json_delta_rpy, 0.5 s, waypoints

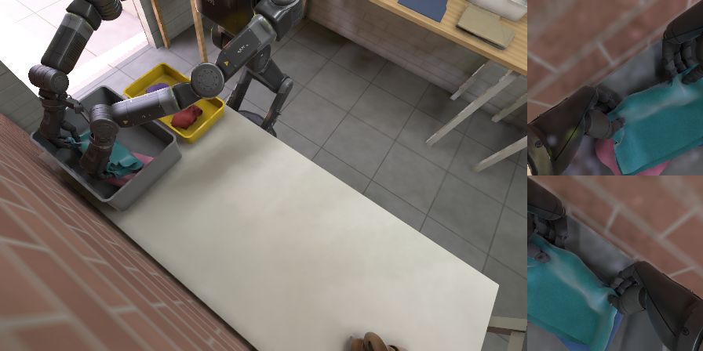R 696 -121 91, -12 11 -99, 99 12 -10, 4, tips 16 40 123, 23 59 126, 3 59 126, -12 56 122, -28 54 109. L 685 32 91, -11 -12 -99, -99 -1 11, 5, tips 22 -40 123, 22 -60 125, 4 -59 124, -12 -58 120, -27 -57 109. Base. Camera 673 650 892, -36 -23 -90, -65 76 7

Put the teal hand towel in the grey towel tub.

{"right": {"position": {"x": 4.2, "y": -0.4, "z": -21.8}, "rotation": {"roll": 0.4, "pitch": -2.7, "yaw": 0.1}, "grip": 0.00, "thumb": {"thumb_x": 3.4, "thumb_y": 30.9, "thumb_z": -16.4}, "index": {"index_x": -2.5, "index_y": -18.5, "index_z": -8.1}, "middle": {"middle_x": 1.0, "middle_y": -10.7, "middle_z": -4.6}, "ring": {"ring_x": 0.6, "ring_y": -4.6, "ring_z": -1.9}, "little": {"little_x": 0.1, "little_y": 0.0, "little_z": 0.0}}, "left": {"position": {"x": 4.8, "y": 0.5, "z": -21.5}, "rotation": {"roll": 0.1, "pitch": -2.8, "yaw": 0.0}, "grip": 0.00, "thumb": {"thumb_x": -2.4, "thumb_y": -29.3, "thumb_z": -15.3}, "index": {"index_x": -2.0, "index_y": 18.9, "index_z": -6.9}, "middle": {"middle_x": 0.0, "middle_y": 8.9, "middle_z": -2.9}, "ring": {"ring_x": 0.1, "ring_y": 0.7, "ring_z": -0.3}, "little": {"little_x": -1.0, "little_y": 1.0, "little_z": 0.0}}, "base": {"forward": 0.0, "left": 0.2, "turn_left": 0.0}}
